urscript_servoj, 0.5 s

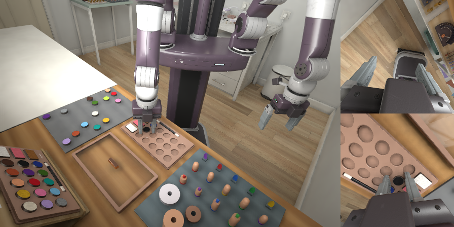R joints 6 31 32 100 -1 18 -12, 411 -225 762, -1 0 -100, 12 -99 0, 35. L joints 8 27 24 102 0 27 -8, 430 237 825, 0 0 -100, 0 -100 0, 94. Torso joints 635. Base. Camera 901 -189 1265, -76 7 -65, 2 100 8
servoj([0.1026, 0.5461, 0.5561, 1.7385, -0.0096, 0.3093, -0.2172]) # right
rq_move(159) # right
servoj([0.1311, 0.4682, 0.4173, 1.7784, 0.0002, 0.4783, -0.1315]) # left
rq_move(0) # left
set_torso([0.635])
set_base([0.000, 0.000, 0.0000])

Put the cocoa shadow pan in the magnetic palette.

servoj([0.1261, 0.4833, 0.5472, 1.7832, -0.0018, 0.3309, -0.2667]) # right
servoj([0.1311, 0.4663, 0.4179, 1.7805, 0.0002, 0.4769, -0.1313]) # left
set_base([0.000, 0.000, -0.0002])
